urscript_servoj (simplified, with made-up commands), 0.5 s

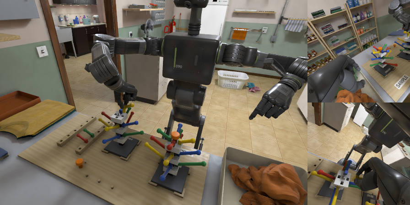R joints 99 25 -100 68 128 -112 -122, 445 -169 271, -1 -7 -100, -98 18 0, 0, tips 15 36 124, 16 58 125, 6 44 67, -10 40 59, -20 38 54. L joints 115 103 -105 127 102 -46 10, 362 326 313, 15 -39 -91, -93 26 -26, 18, tips 15 -24 124, 16 -70 125, 6 -44 74, -10 -40 66, -22 -39 60. Torso joints 372. Base. Camera 959 189 644, -80 -34 -50, -40 92 2
right: servoj([1.7255, 0.4446, -1.7449, 1.1845, 2.2288, -1.9571, -2.1308])
right: rq_move(255)
right: set_thumb([0.015, 0.036, 0.124])
right: set_index([0.016, 0.058, 0.125])
right: set_middle([0.006, 0.044, 0.067])
right: set_ring([-0.010, 0.040, 0.059])
right: set_little([-0.020, 0.038, 0.054])
left: servoj([2.0033, 1.8027, -1.8381, 2.2194, 1.7809, -0.8025, 0.1717])
left: rq_move(207)
left: set_thumb([0.015, -0.024, 0.124])
left: set_index([0.016, -0.070, 0.125])
left: set_middle([0.006, -0.044, 0.074])
left: set_ring([-0.010, -0.040, 0.066])
left: set_little([-0.022, -0.039, 0.060])
set_torso([0.372])
set_base([0.000, 0.000, 0.0000])

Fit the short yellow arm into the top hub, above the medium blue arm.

right: servoj([1.7724, 0.4289, -1.8920, 1.1998, 2.2495, -1.9153, -2.2867])
right: set_thumb([0.021, 0.073, 0.104])
right: set_index([0.024, 0.022, 0.103])
right: set_middle([0.006, 0.043, 0.067])
right: set_little([-0.020, 0.039, 0.054])
left: servoj([2.0047, 1.8023, -1.8355, 2.2199, 1.7819, -0.8056, 0.1737])
left: rq_move(208)
left: set_index([0.015, -0.070, 0.125])
left: set_ring([-0.010, -0.041, 0.066])
left: set_little([-0.021, -0.039, 0.059])
set_torso([0.371])
